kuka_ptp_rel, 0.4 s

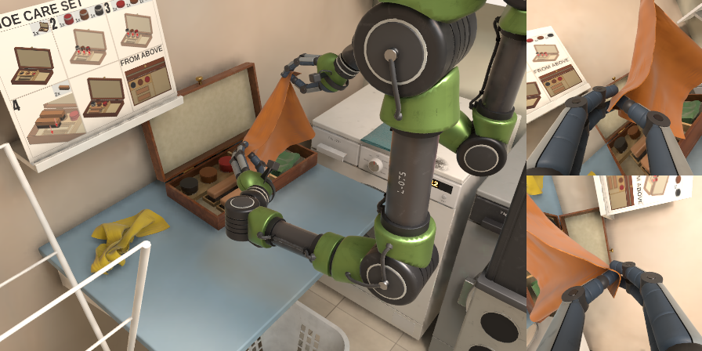R joints -19 -6 141 -3 -100 14, 526 -99 1289, 95 13 -27, 28 -7 96, 0, tips 0 -2 144, 12 2 147, -12 5 146. L joints 3 -12 96 81 -69 -39, 533 64 1146, 80 -54 24, -34 -75 -56, 0, tips 0 7 145, 12 -3 147, -12 -1 147. Torso joints 839. Base. Camera -179 808 1815, 53 -61 -59, -75 -66 -1

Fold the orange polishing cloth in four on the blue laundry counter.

R: PTP_REL {A1 7.87, A2 -1.56, A3 -2.96, A4 9.97, A5 1.60, A6 -9.98}
L: PTP_REL {A1 2.50, A2 -0.05, A3 9.53, A4 -16.54, A5 -7.14, A6 7.65}
L: GRIP(0.5)
